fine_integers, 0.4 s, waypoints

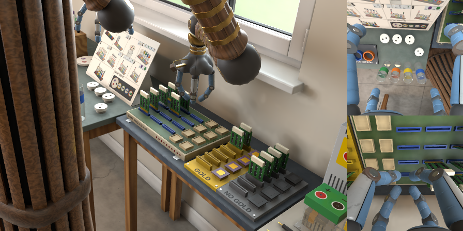R 608 -89 121, 0 0 -100, 90 44 0, 32, tips 0 -26 179, 25 0 178, 0 26 179, -26 0 179. L 597 346 297, 3 2 -100, 49 -87 0, 195, tips 0 110 179, 110 0 179, 0 -110 179, -110 0 179. Base. Camera -545 -709 791, 74 45 -50, 55 -84 5
60803,-8912,12117,16685,26616,-74,3192,0,-2591,17921,2495,-8,17846,-26,2561,17881,-2552,6,17925,59704,34644,29703,-30311,-7874,-537,19540,0,10978,17883,10978,4,17881,0,-10976,17883,-10982,5,17880,0,0,0

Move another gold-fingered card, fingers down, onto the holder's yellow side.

62620,-405,11398,16537,26699,-72,3172,0,-2587,17925,2532,1,17863,-10,2529,17900,-2535,4,17927,59717,34703,29671,-30324,-7879,-526,19540,0,10978,17883,10978,4,17881,0,-10976,17883,-10982,5,17880,0,4,-1
